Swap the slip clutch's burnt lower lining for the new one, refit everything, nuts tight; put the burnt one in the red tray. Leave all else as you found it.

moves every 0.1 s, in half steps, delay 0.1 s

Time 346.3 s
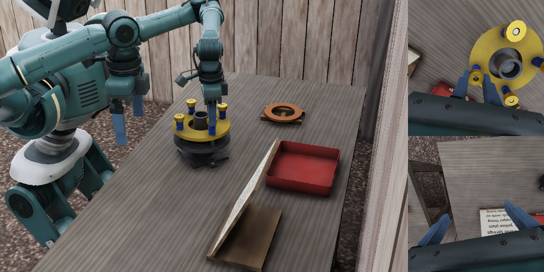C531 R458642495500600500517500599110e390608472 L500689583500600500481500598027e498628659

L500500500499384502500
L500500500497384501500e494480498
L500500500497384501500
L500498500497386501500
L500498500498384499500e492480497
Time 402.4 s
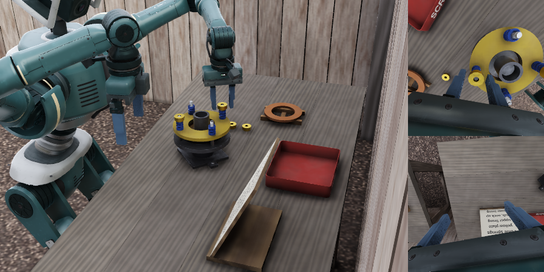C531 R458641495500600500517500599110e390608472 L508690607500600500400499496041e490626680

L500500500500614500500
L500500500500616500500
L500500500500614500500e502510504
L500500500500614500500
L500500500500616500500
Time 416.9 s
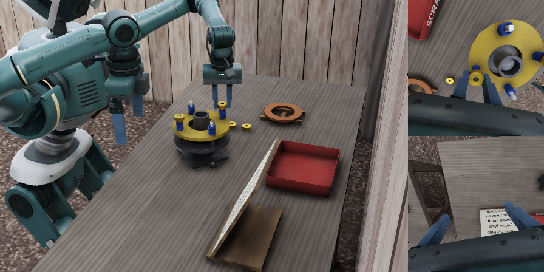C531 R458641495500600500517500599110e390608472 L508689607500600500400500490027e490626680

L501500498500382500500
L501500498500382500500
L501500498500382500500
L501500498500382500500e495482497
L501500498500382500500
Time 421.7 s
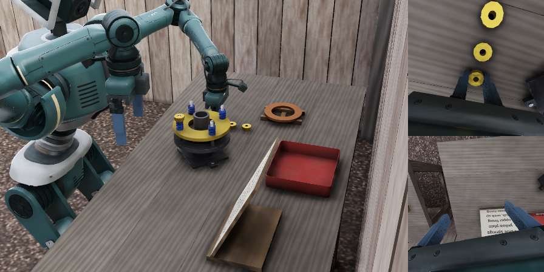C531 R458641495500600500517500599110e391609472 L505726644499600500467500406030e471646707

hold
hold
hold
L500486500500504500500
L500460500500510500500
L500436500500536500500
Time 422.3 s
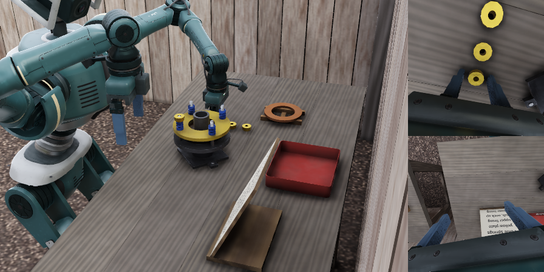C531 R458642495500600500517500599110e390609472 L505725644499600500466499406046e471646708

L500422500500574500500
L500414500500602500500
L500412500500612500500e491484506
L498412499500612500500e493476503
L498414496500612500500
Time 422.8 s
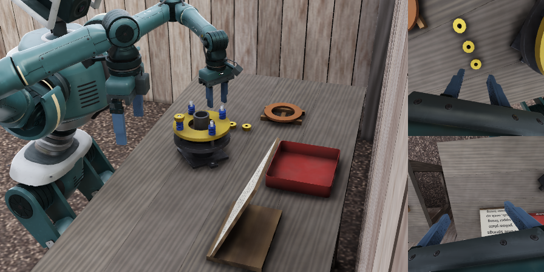C531 R458641495500600500517500599110e390608472 L505701644500600500409500458046e467642710

L492418483500612500500
L484426466500612500500
L474444449500612500500
L465466434500612500500
L460486426500612500500e541466455
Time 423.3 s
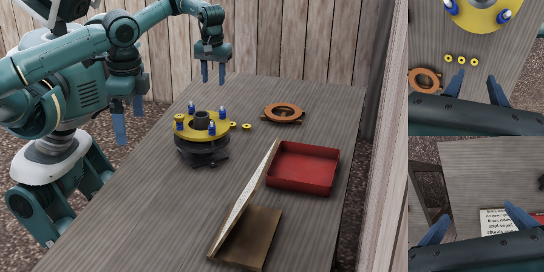C531 R458641495500600500517500599110e390609472 L501683637500600499413500549046e471637706

L460496423500612500500e543466449
L459498420500612500500e547472443
L459500420500612500500e548478438
L458502422500612500500e545478432
L460502423500610500500e543484428
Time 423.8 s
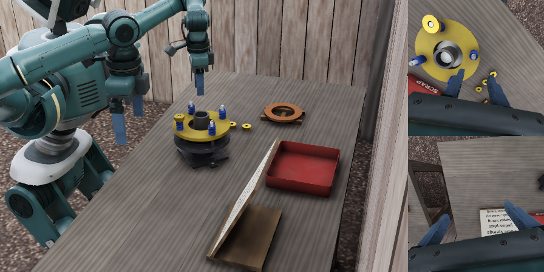C531 R458641495500600500517500599110e390608472 L490681617500600500498500600046e483629692

L460502423499610502500e541488424
L460504423499610502500e538494417
L462514430500608500500e536504420
L471532442500602500500e529514431
L482540462500586500500
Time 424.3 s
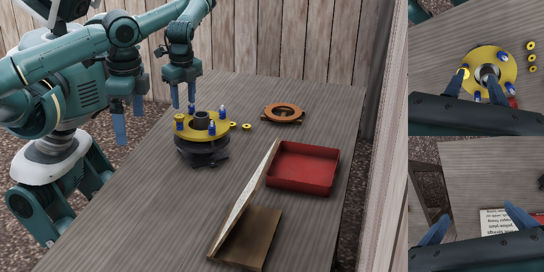C531 R458642495500600500517500599110e390608472 L479683596500600500585500553046e494626670

L491538485497562501500
L497526498497538501500
L501512503
hold
hold
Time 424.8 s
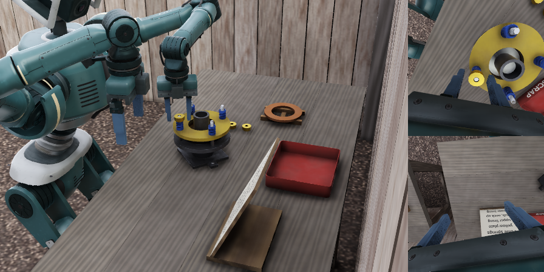C531 R458641495500600500517500599110e390608472 L476691592499600500600501505046e497631664

hold
L500500500500500500460
L500500500500500500460
L500500500500500500460
L500500500500500500466
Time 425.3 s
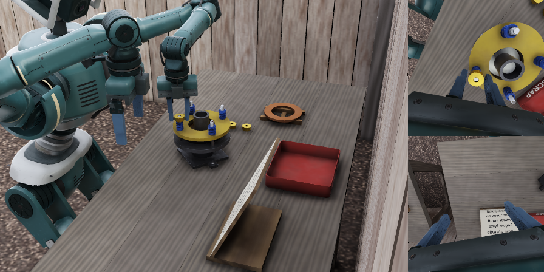C531 R458642495500600500517500599110e390608472 L476691592500600499600501506030e497631664

hold
hold
L500500500500486500500
L501498498500464500500
L501498498500432500500
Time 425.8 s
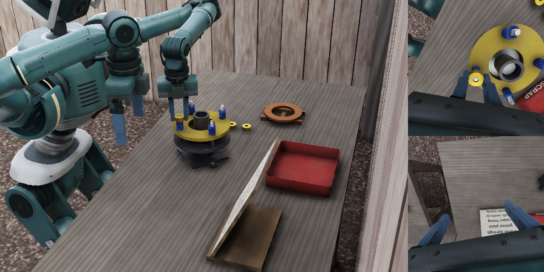C531 R458642495500600500517500599110e390608472 L476691592500600499599500512027e497631664

L501498498500402500500e495480497
L501498498500384500500
L501498498500380500500
L501498498500380500500e494478498
L501498498500382500500
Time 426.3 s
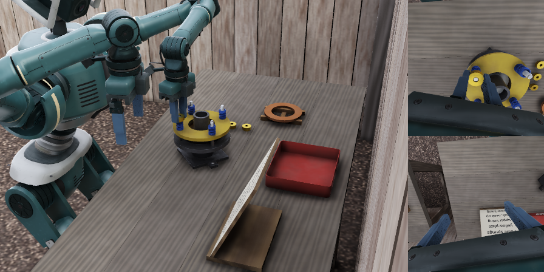C531 R458641495500600500517500599110e390608472 L476691591500600500539500592027e496626664

L501498498500380500500
L501498498500380500500e493478500
L501498498500382500500
L501498498500382500500
L500498500500380500500e491474499
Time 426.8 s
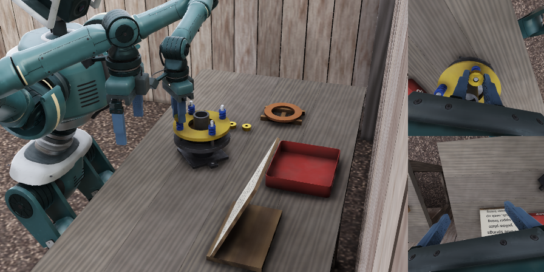C531 R458642495500600500517500599110e390608472 L476691591500600500445500583027e495622663

L500498500500380500500
L500498500500380500500
L500498500500382500500e488474500
L500498500500382500500
L500498500500380500500
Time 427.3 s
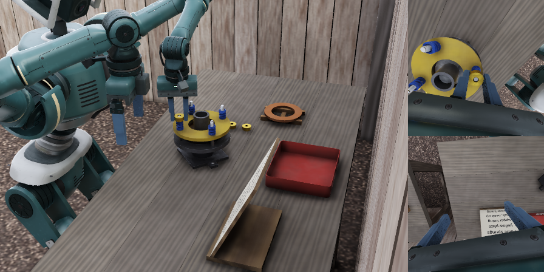C531 R458642495500600500517500599110e390608472 L476691591500600500401500488027e492616662

L500498500500380500500e486470496
L500498500500382500500
L500498500500382500500
L500498500500382500500e481468492
L500498500500382500500
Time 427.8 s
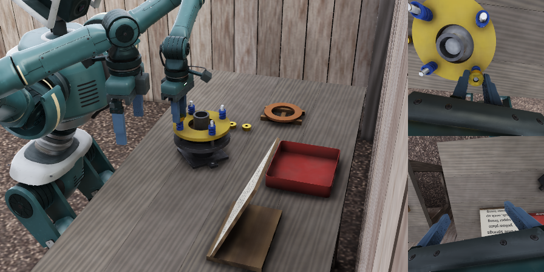C531 R458642495500600500517500599110e390608472 L477691591499600500465500406027e489609661

L500498500500380500500
L500498500500380500500
L498498499500382500500e472460484
L499498497500408500500
L499498497500454500500
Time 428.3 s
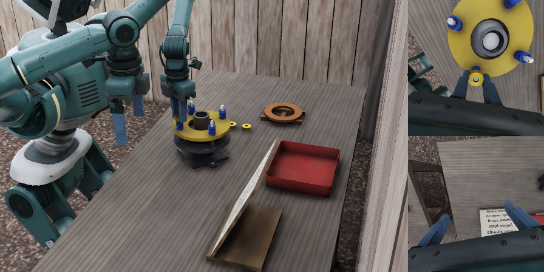C531 R458641495500600500517500599110e390608472 L477691592500600500566500425027e483600658

hold
hold
L501498498498502499514
hold
hold
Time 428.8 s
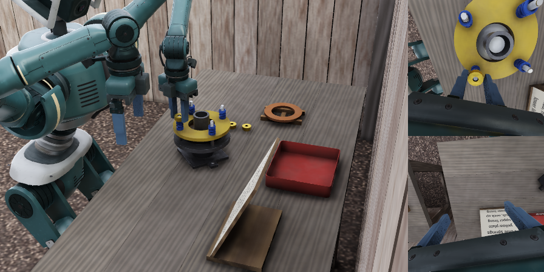C531 R458642495500600500517500599110e390608472 L477690591500600499575500434037e481598657

hold
L500500500502508501500
L500500500502546501500
L500500500500590500500
L499502502500610500500
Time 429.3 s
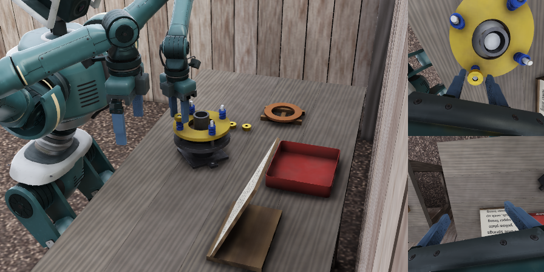C531 R458642495500600500517500599110e390608472 L477690591499600500548500413041e484601658

L499502502501614498500
L500500500501614498500e518528509
L500500500500614500500
L500500500500614500500
L500500500500614500500e514526507
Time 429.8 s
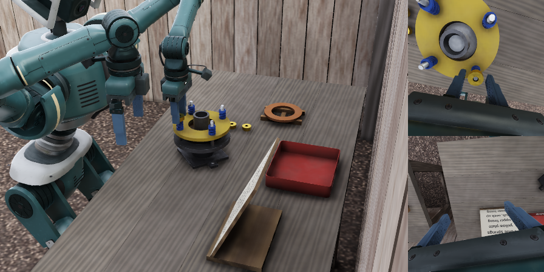C531 R458642495500600500517500599110e390609472 L477690591500600500457500410041e488608661

L500500500500614500500
L500500500500614500500
L500502500500614500500e511524505
L500500500500612500500
L500500500500614500500
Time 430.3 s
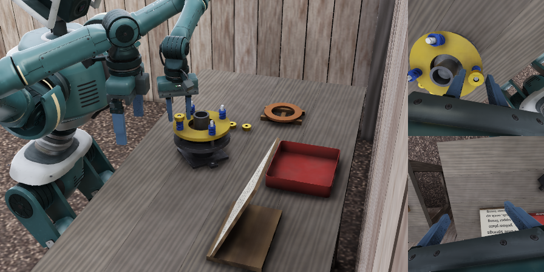C531 R458642495500600500517500599110e390608472 L477690591500600500400500493041e492615663

L500500500502614501500e511520502
L500500500500614500500
L500500500500614500500
L499502502500614500500e506520502
L500500500500614500500
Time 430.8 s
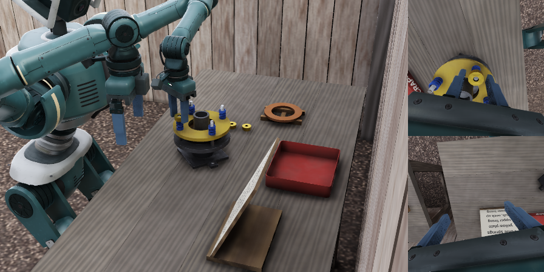C531 R458642495500600500517500599110e390608472 L477690591500600500454500589041e495622664

L500500500500614500500
L500500500500614500500e506518499
L500500500500614500500
L500500500500614500500
L500500500501616498500e504512501
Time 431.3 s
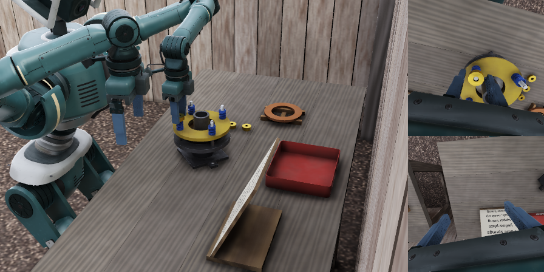C531 R458642495500600500517500599110e390608472 L476690591500600500545501589041e496627664

L500500500500614500500
L500500500500614500500
L500502500500608500482
L500502500500568500500e501504496
L500500500
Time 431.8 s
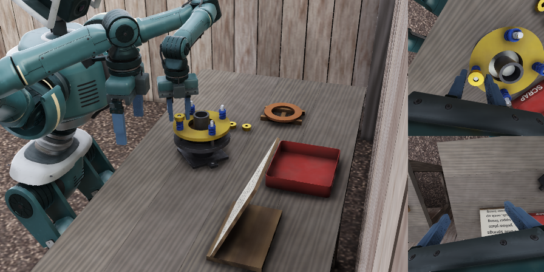C531 R458642495500600500517500599110e390608472 L476690591500600499600501510032e498632664

hold
L500498500500492500500
L500498500501452498493
L500498500501410498504
L500498500500390500500
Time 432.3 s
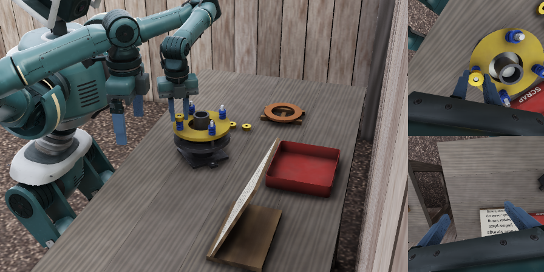C531 R458642495500600500517500599110e390608472 L476690591500600500592500538027e497630664

L500498500500386500500e494478498
L500498500500386500500
L500498500500384500500
L500498500500384500500e494480498
L500498500500386500500
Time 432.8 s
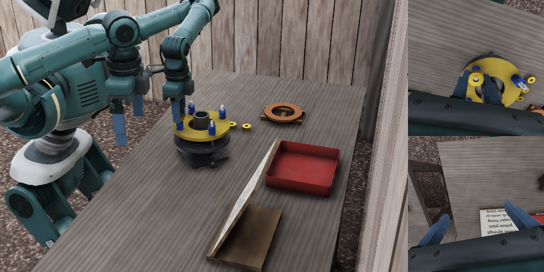C531 R458642495500600500517500599110e390608472 L476690591500600500523500597027e496627664

L500498500500386500500
L500498500500384500500e492478497
L500498500500386500500
L500498500500386500500e489474498
L500498500500386500500
